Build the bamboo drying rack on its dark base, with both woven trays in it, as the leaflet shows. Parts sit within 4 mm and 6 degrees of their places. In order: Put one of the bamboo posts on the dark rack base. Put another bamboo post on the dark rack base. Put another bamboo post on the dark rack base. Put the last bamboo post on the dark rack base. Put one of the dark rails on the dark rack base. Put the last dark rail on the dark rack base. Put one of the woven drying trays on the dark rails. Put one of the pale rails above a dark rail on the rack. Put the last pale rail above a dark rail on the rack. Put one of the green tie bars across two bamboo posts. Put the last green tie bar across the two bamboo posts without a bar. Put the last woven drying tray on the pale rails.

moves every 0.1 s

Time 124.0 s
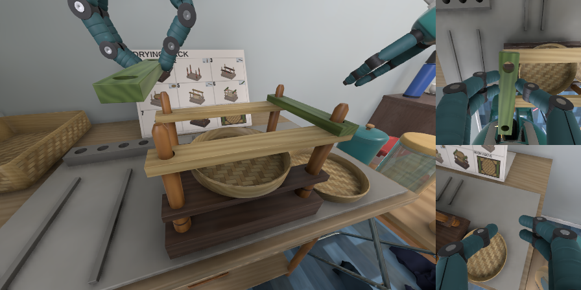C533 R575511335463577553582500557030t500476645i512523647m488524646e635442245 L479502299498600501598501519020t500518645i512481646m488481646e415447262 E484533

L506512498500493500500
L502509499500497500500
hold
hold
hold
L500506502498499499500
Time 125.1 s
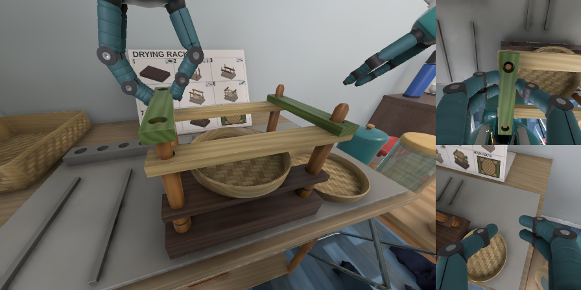C533 R575511335463577553582500557030t500476645i512523647m488524646e635442245 L480513300500600498596500527020t500518645i512481646m488481646e416453263 E484533

L500515499
L500514500m500523490
L500508500
hold
L500500500
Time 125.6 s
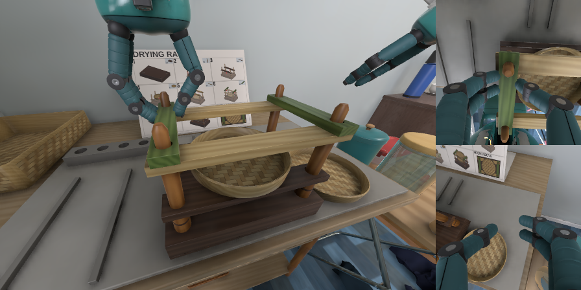C533 R575511335463577553582500557030t500476645i512523647m488524646e635442245 L480518299500600498596500527020t500518645i512481646m488481646e416456264 E484533

hold
R500501500499501500500t500503500i500496500m500496500 Lt500480491i500517494m500518493
R502504497496503500500t500504500i500495500 Lt500493497i500506498m500506498
R504508493493505500500i500495500m500496500 Lt500501500i500499500m500499500
R505514489489508501500t500504500i500495500m500496500 Lt500502500i500498500m500498500
R506517486487509501500t500504500m500496500 Lt500503500i500497500m500497500
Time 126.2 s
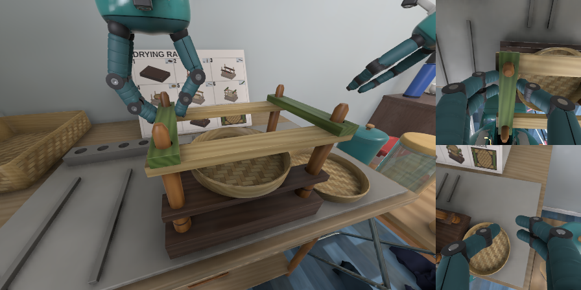C533 R576514333466580549585505552022t500480645i512518647m488520646e635443246 L480518299500600498596500527023t500520645i512480646m488479646e416456264 E484533

R508518485486510500500t500503499i500497499m500498499
R508519485485510500500t500511496i500491497m500491497 L500498500
R507519485484510501500t500503499i500497499m500497499 L499488500500501500500t500502500
R507518485484510501500t500509497i500492498m500493498 L496478500502502500500
R508518486485510500500t500495503i500504502m500504502 L489476499506506499500t500502500
